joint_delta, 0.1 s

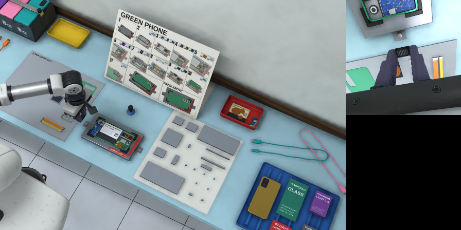R joints -75 103 81 123 74 90 41, 626 82 57, 0 -1 -100, -100 -1 0, 21. Torso joints 504. Base. Camera -40 -593 1627, 46 21 -86, 47 -88 4

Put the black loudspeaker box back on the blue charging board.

R566510508507496485429497 B500500500
